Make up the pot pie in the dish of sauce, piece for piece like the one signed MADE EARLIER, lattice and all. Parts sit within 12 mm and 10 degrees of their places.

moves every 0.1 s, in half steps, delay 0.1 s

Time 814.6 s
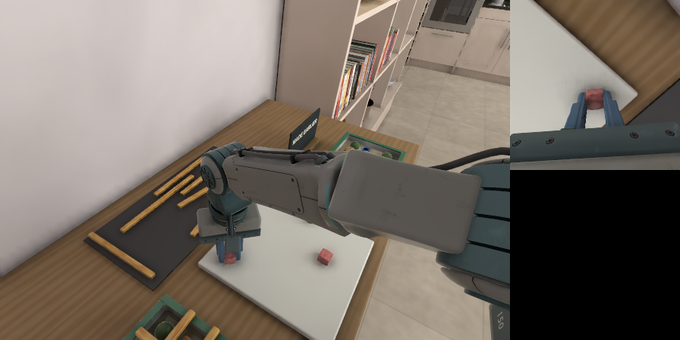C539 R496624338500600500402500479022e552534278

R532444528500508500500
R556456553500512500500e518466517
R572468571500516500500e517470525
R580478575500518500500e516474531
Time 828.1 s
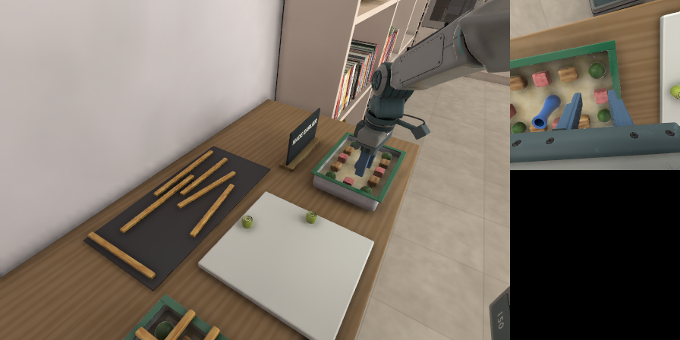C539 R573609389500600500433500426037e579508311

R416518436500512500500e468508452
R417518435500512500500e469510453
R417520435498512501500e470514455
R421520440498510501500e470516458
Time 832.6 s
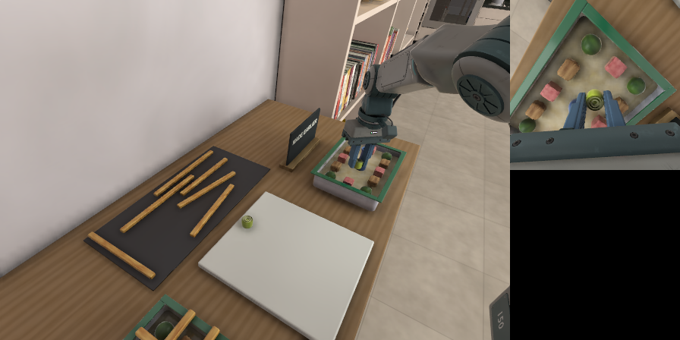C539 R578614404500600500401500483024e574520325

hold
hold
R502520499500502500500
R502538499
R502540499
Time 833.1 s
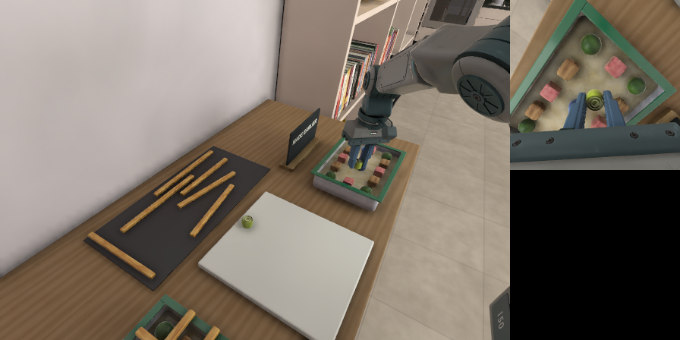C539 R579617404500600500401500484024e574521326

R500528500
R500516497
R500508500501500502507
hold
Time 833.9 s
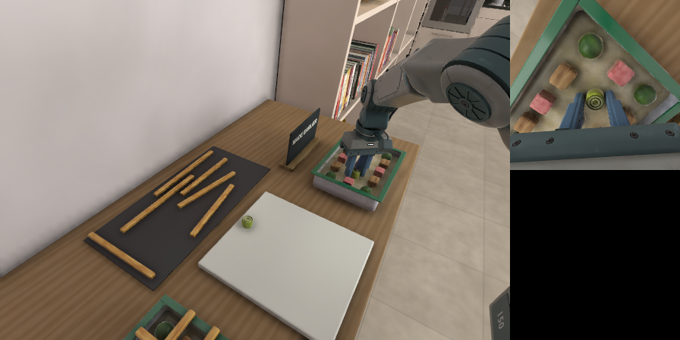C539 R579622404499600500401500484031e574522326

R499420498e509472475
R491410495499500498506
R460434478
R430468458
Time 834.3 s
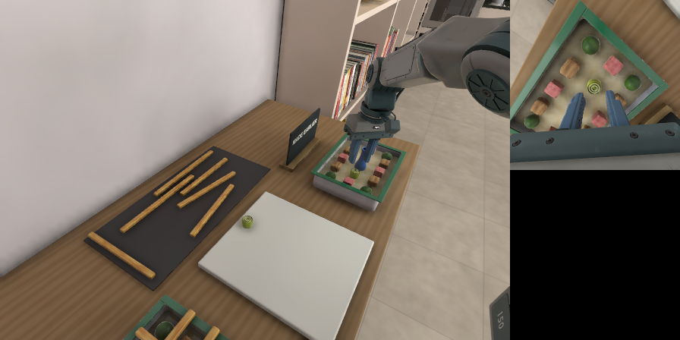C539 R577605403500600500401500484037e575516320

R411500447
R406514446
R406520446e465516454
R405520445e465518454
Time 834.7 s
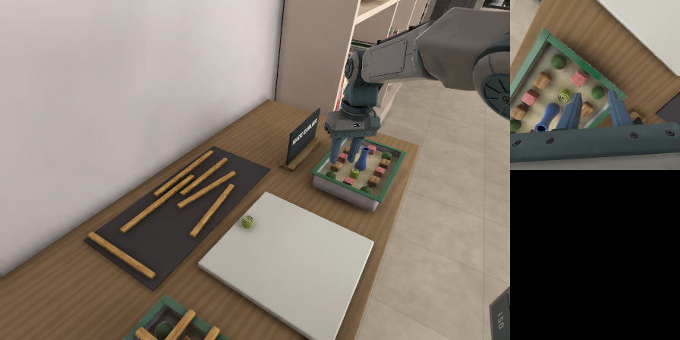C539 R558605393500600500401500484037e569517310

R406520444e467518457
R406520444e470520460
R407520445e472522461
R406518446e473526465
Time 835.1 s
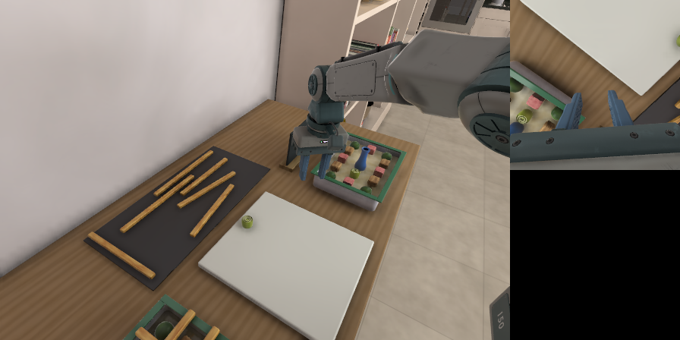C539 R538610381500600500401500484037e562521301

R406518446e473528468
R407520445e472530471
R409520444e474532472
R413520449
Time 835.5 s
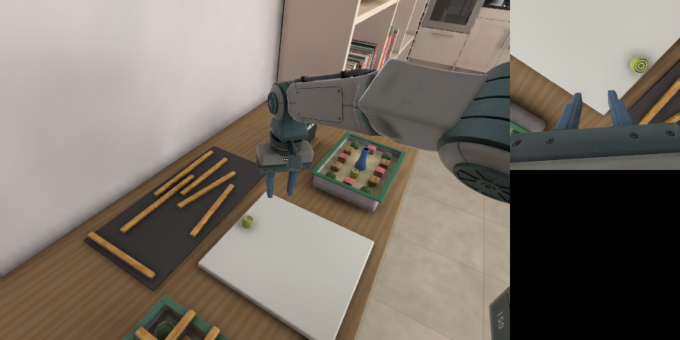C539 R518614369500600500401500484037e556528295

R431526460
R454530473
R477520487
hold
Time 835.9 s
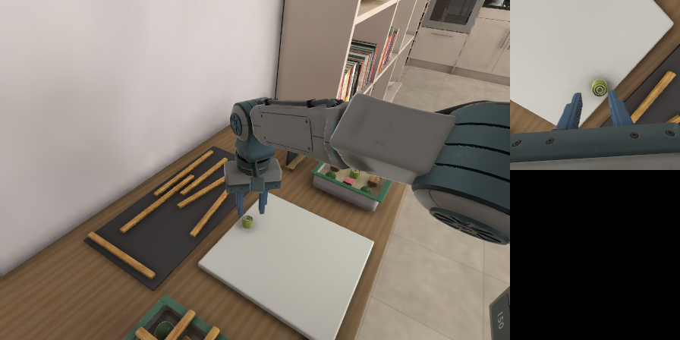C539 R505619362501600500401500484037e553534293

hold
hold
R500500500
hold
R500508500
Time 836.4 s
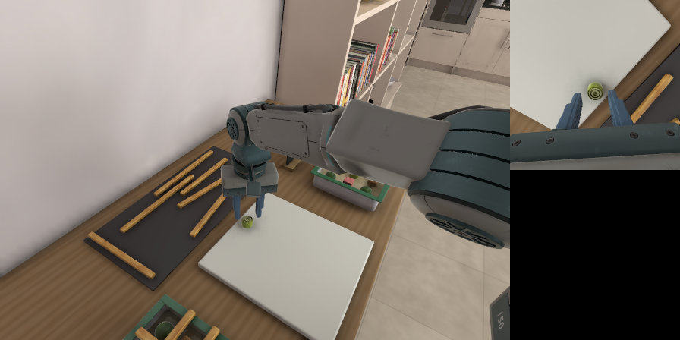C539 R505619362500600500401500484037e553534293

R499524498
R499534498500500500497
R500532500
R503520500
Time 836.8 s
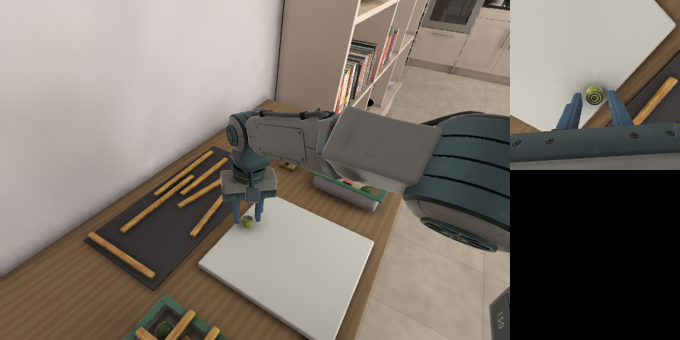C539 R504624361500600500401500484034e551536294

hold
hold
R500500500500500500497
hold
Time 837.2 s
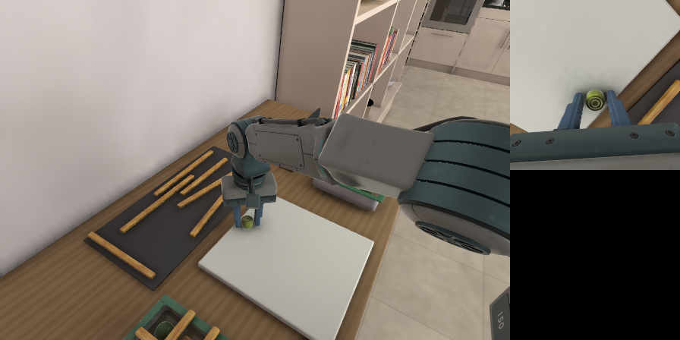C539 R505626361500600500401500484031e551537294

R500500500500500500497
hold
R500500500500500500497
hold
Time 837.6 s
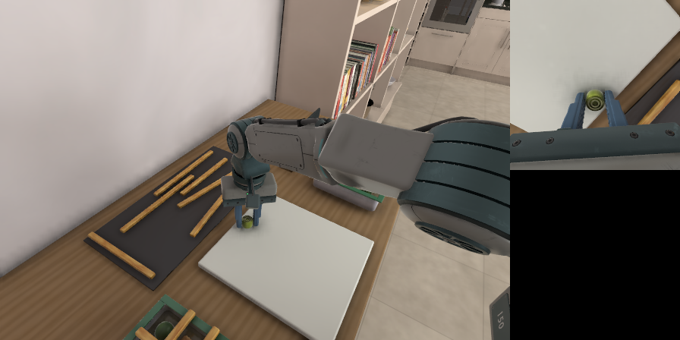C539 R505626361500600500401500484025e551537294

R500500500500500500497
hold
hold
hold
R501476502
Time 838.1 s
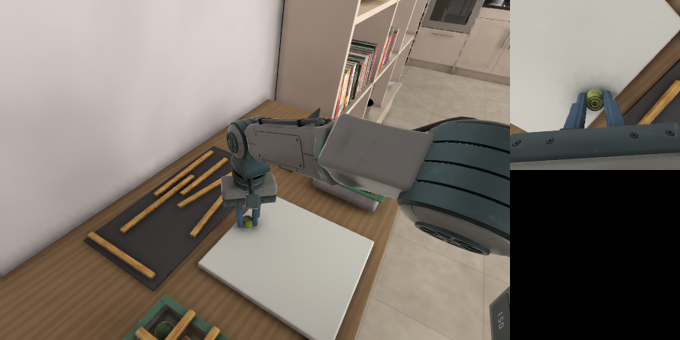C539 R505626361500600500401500484023e551537294

R508452507
R533444523e516470501
R559452541
R575464556
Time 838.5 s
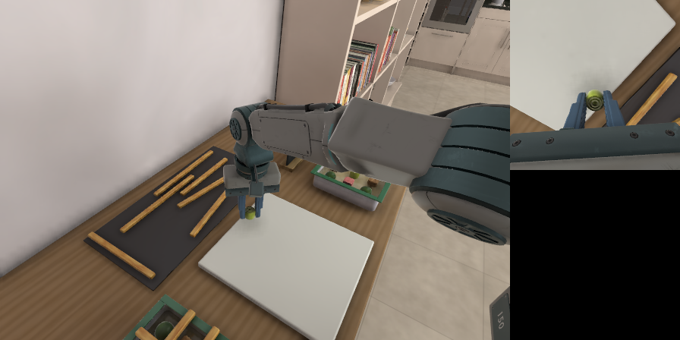C539 R509617364500600500401500484023e555531295

R583474562
R586480563
R586480563e523478533
R589480563e524482535
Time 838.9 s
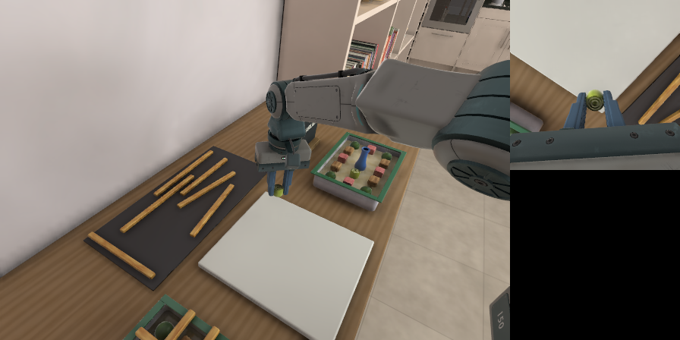C539 R527612377500600500401500484023e560524302

R589482563e525484539
R587480564
R587478564
R587480564
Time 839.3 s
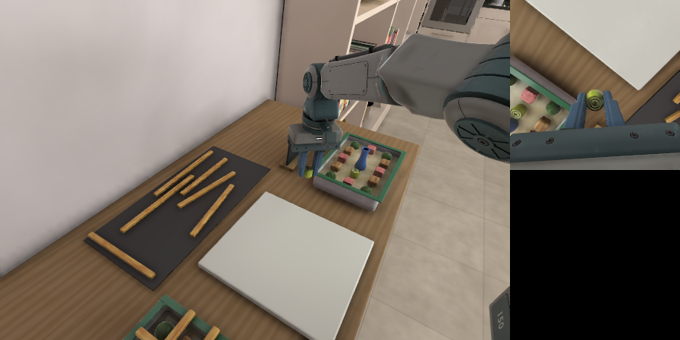C539 R546607391500600500401500484023e566521311

R586480563
R586480563e528496546
R588480561502500499500e528500546
R589484563e531502550
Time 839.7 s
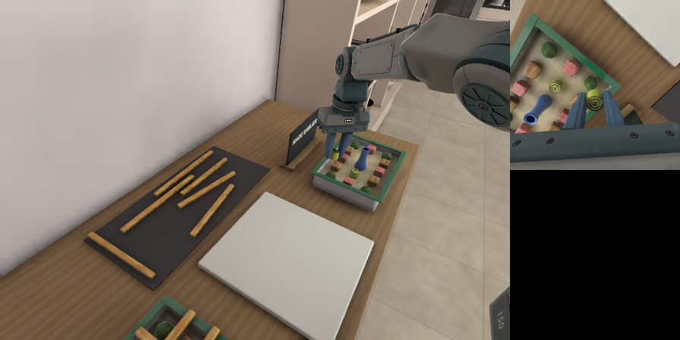C539 R564603404500600500401500484023e573519321

R589486563e534506554
R587492564e537510558
R585502561e536516560
R573526552e528524556
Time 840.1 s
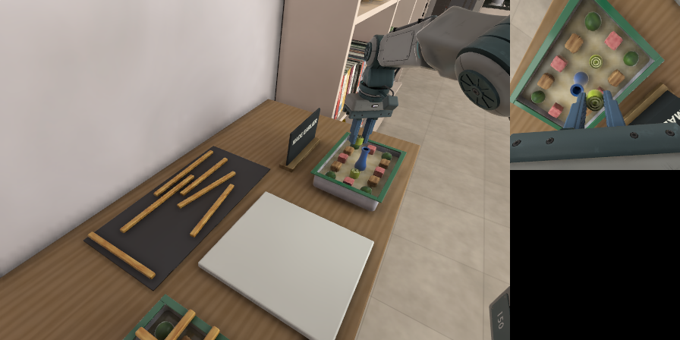C539 R583601417500600500401500484023e581521334

R556550540e519530548
R530562522e506530534
R510556507e496524518
R500534500e495514506
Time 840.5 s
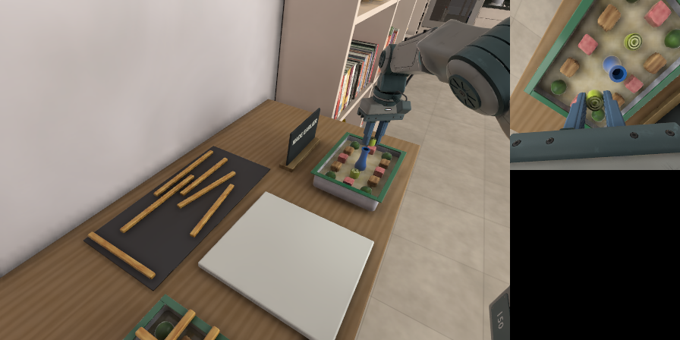C539 R593611424500600500401500484023e583527341

R499512498e497504502
Re499500498
hold
R499502498
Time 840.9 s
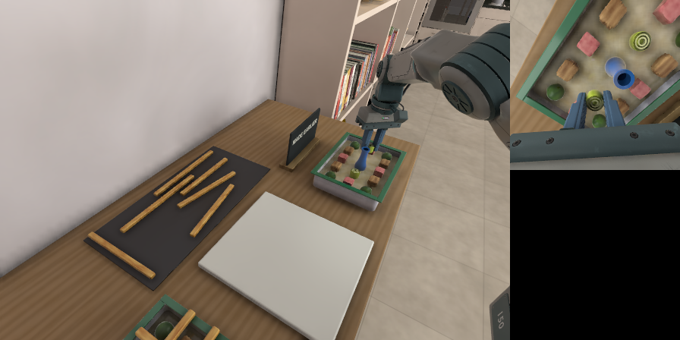C539 R593614424500600500401500484023e582528341

R500518500
R500536500
R500538500498500501500
R500530500
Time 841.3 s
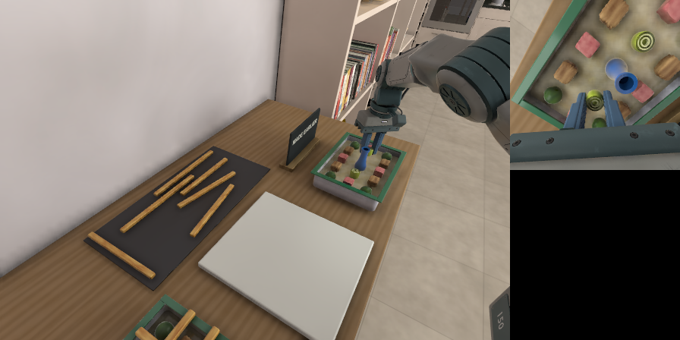C539 R593619424500600500401500484023e582530343

R503516500
R500506500500500500507
R500500500
hold
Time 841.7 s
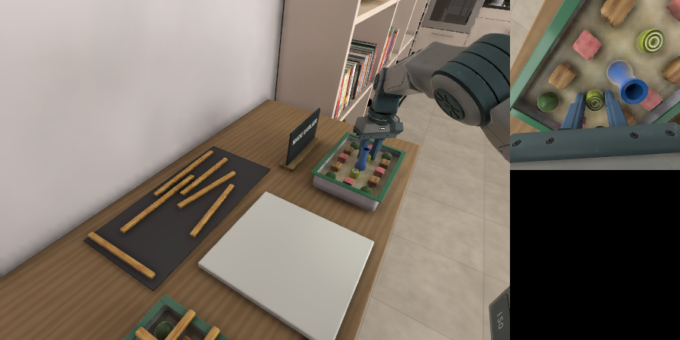C539 R593622424500600500401500484030e582531343

hold
R500474500
R500444500
R498416497e505466476
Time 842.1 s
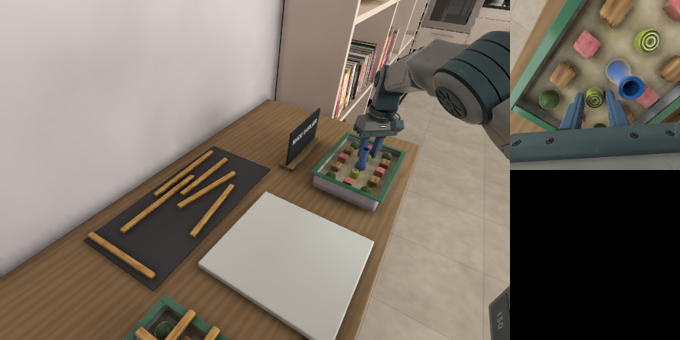C539 R593616424500600500401500484030e583529342

R490406487500498500493e501460469
R464430462500492500500e489456450
R439462434500484500500e477458434
R422488419500482500500
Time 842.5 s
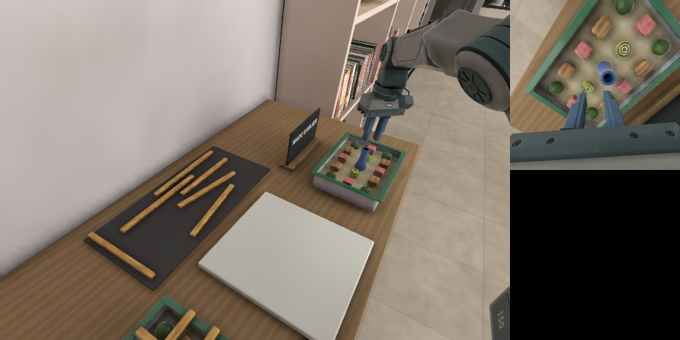C539 R586602417499600500402500478023e581520332

R420496415500482500500
R423502416500482500500
R423504416499482498500e475478428
R420504415499482498500e476484430
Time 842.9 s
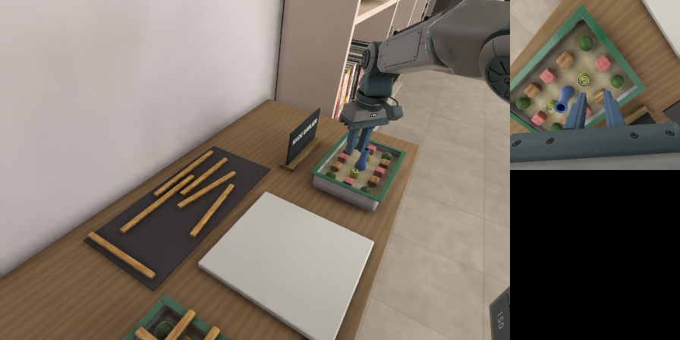C539 R569602399500600500406500465023e575513316

R420502415500482500500e483484432
R423502416500482500500e488486436
R423502416500482500500e488488439
R421504417500482500500e489492443
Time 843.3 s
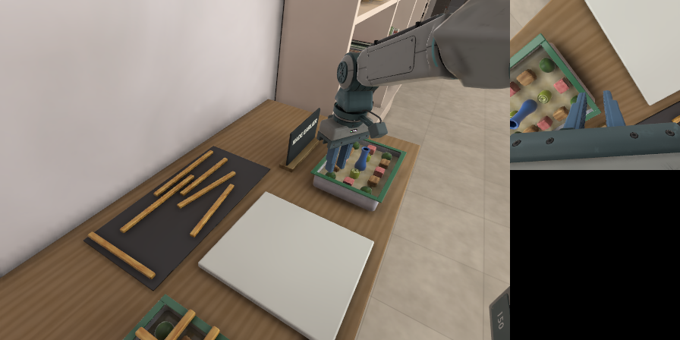C539 R552603381500600501412500453023e572510302

R421504417500482500500e490494445
R421504414498482501500e490498447
R421502414498480501500
R423502416500482500500
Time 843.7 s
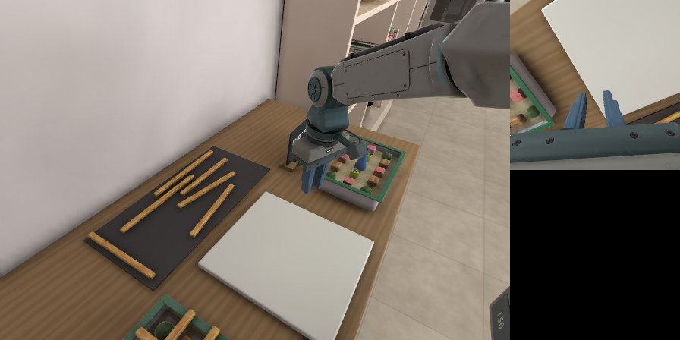C539 R535603363500600500419500441023e570509290

R421504417500482500500
R421504417500482500500
R421504417500482500500e484514457
R423504416498482501500e483518458
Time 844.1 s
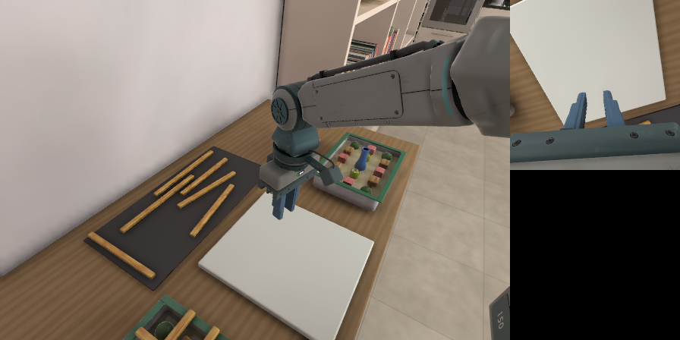C539 R518604345500600501428501431023e568511281

R421504414498482501500e482520461
R423502416500482500500
R423504416500482500500
R424504417500482500500
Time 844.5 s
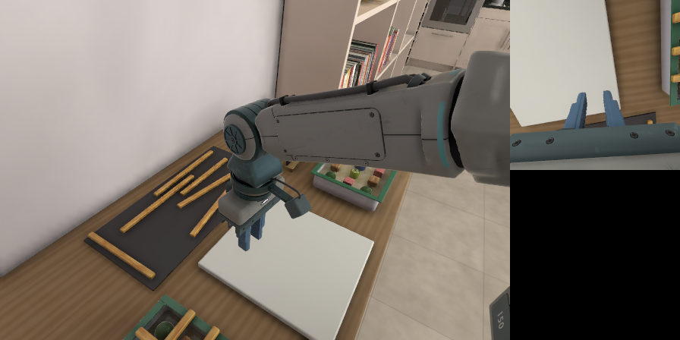C539 R501605327500600501437500422023e564516273

R427504422500482500500
R437502435498484501500
R454502450498488501500e483526485
R475500474
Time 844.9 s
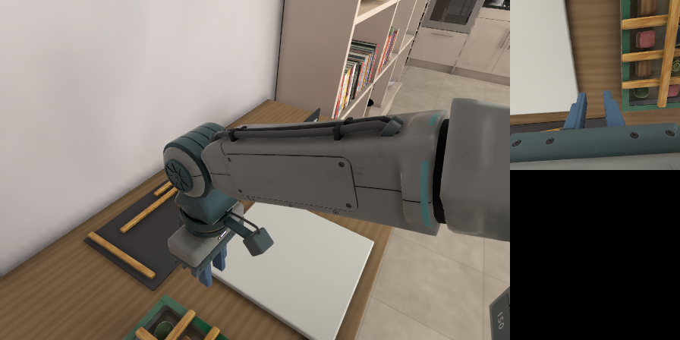C539 R487606313500600500447500415023e560522269

hold
hold
R501500502
B501500500
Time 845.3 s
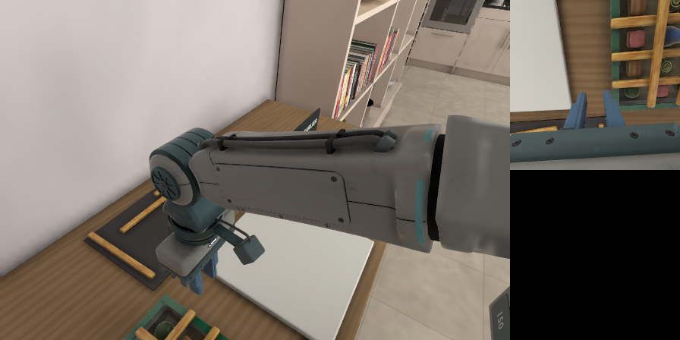C539 R487605312500600500447500415023e559522269

R500500500 B508500500
B521500500
B537500500
B549500500
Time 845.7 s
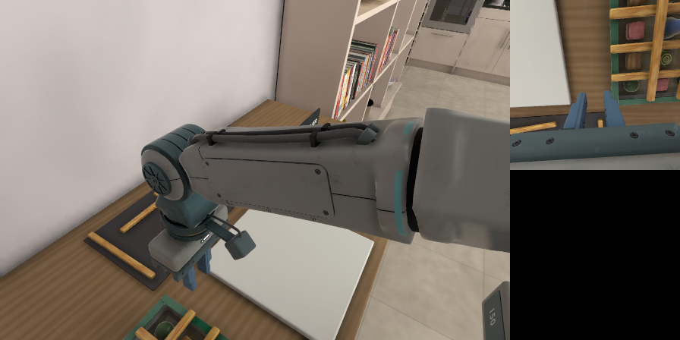C539 R480605316499600500447500415023e552522273

B557500500
B559500500
B558500500
B552500500
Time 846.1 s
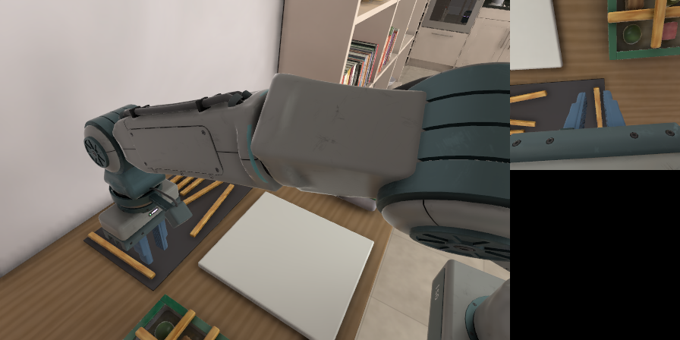C539 R459606329500600500447500415023e531522285

B541500500
B527500500
B512500500
hold
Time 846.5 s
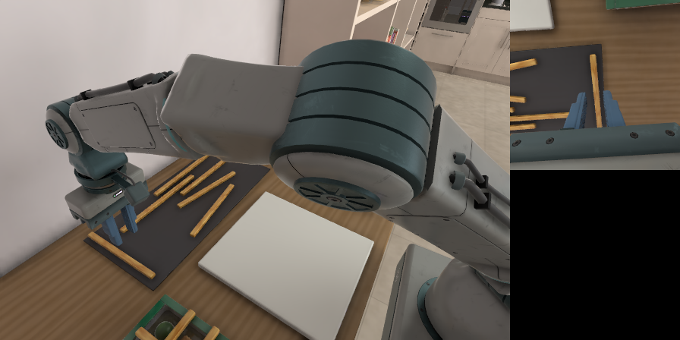C539 R447606335500600500447500415023e520522292

hold
hold
hold
hold
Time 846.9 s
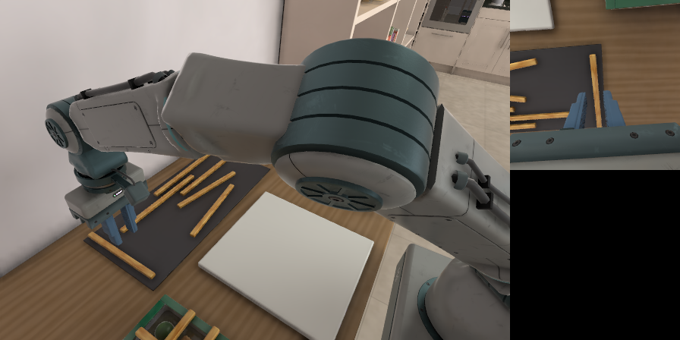C539 R448606335500600500447500415023e520522291

hold
R498522501
R497546502
R497564502
R498568501
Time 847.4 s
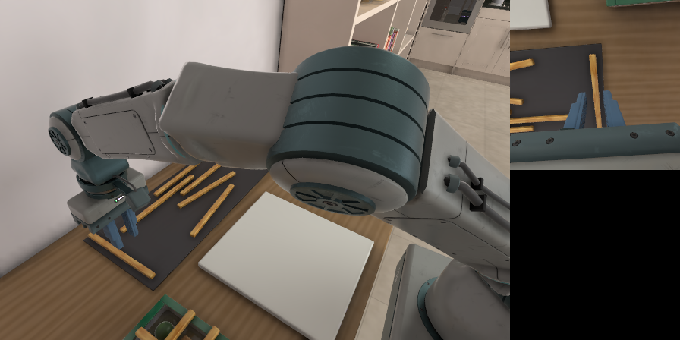C539 R447612335500600500447500415023e518526292

R500566500
R500560500500500500497
R501548502
R501534502
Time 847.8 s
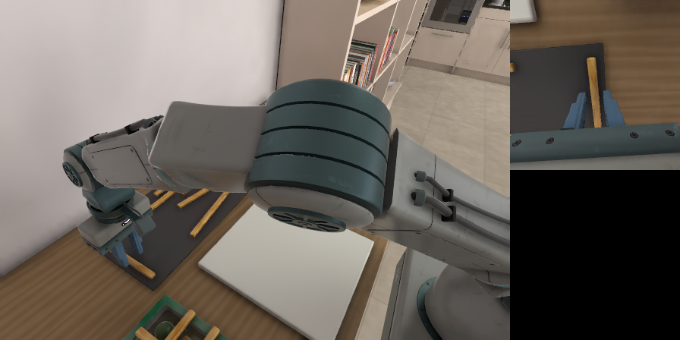C539 R447625335500600500447500415020e515531293

R500516500
hold
R500500500
R502500499500500500497e498504494
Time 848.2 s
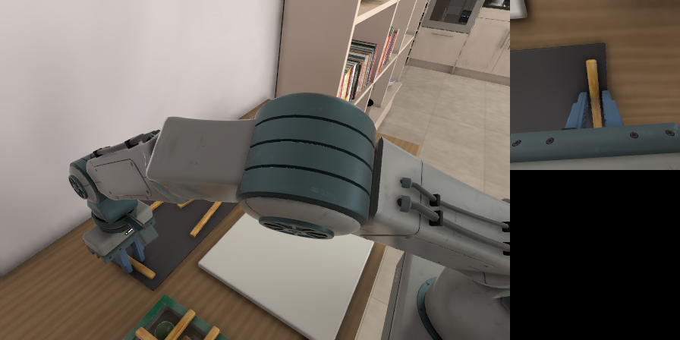C539 R447629335500600500447500415020e514532293

hold
R500500500500500500497
hold
R501498502500500500497
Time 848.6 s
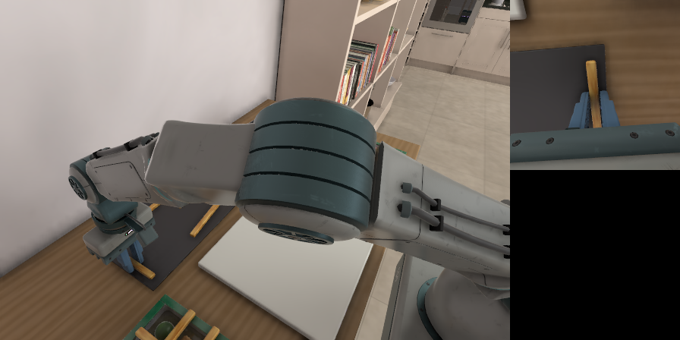C539 R447629335500600500447500415014e514532292

hold
R500500500500500500497
hold
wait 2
R503474500
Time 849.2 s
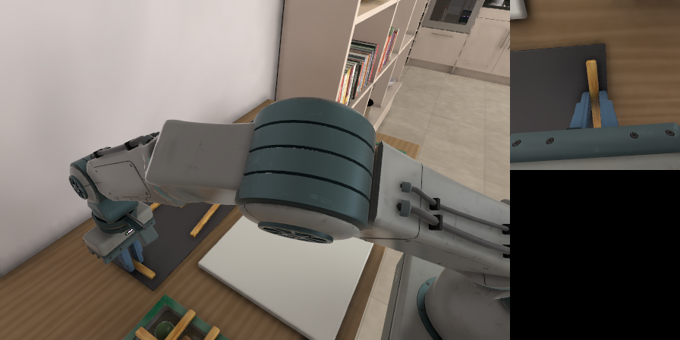C539 R447629335500600500447500415012e514532292

R511450504
R539446518
R572458531500502500500
R592472541e544438501
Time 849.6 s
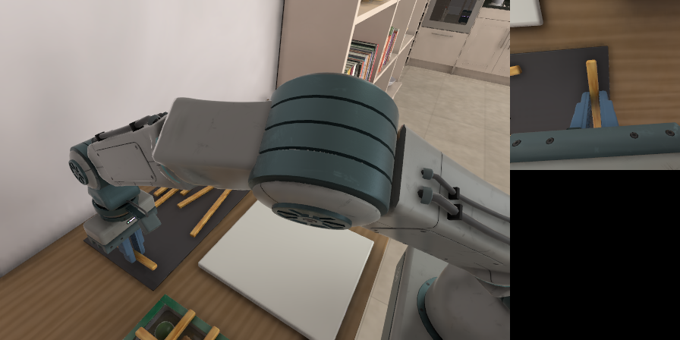C539 R455619339500600500447500415012e520523292

R601482543e542444505
R603488545e544446511
R604488546500502500500e543450517
R604488546
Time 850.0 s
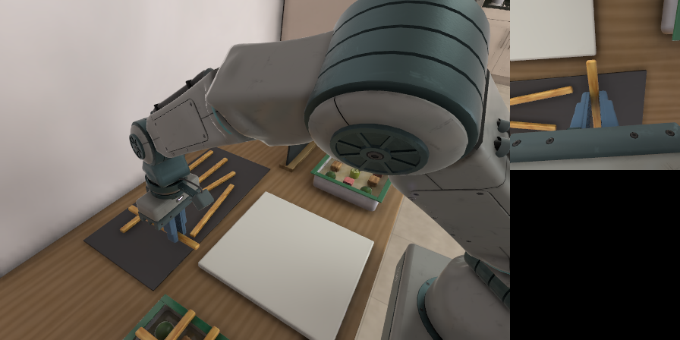C539 R474616347499600500446500416012e530511295

R604488544
R603488545500502497500
R604488546
R603488545
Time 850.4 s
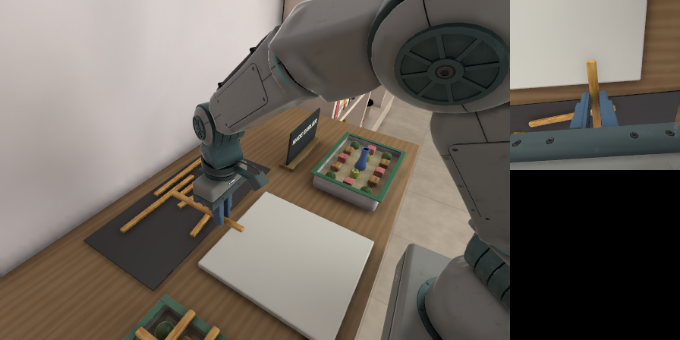C539 R497614356500600500445500417012e539502300

R604486546500502500500e545468526
R604486546
R603488545
R603488545502502499500
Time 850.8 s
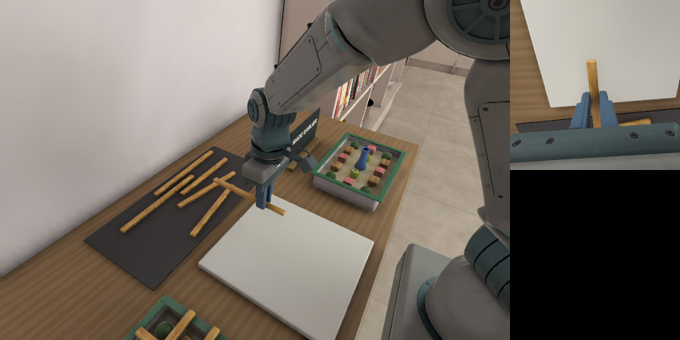C539 R519611365499600500444499417012e550495306

R604488546
R603488545
R603488545499502498500e535486529
R605488545e529490528
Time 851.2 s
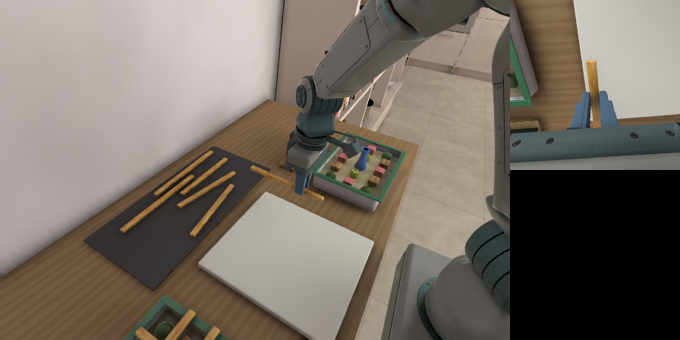C539 R541609375499600500444500417012e559491313

R604488546
R603490545502502499500
R603488545
R601488543
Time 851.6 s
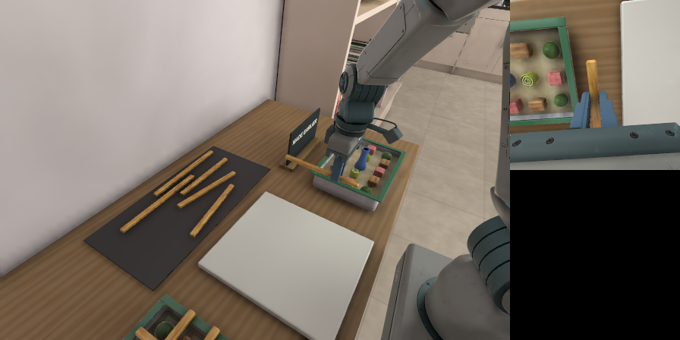C539 R563607384500600500442500418012e566489320

R599492543499502498500
R580504535
R557514525e492512536
R530512512
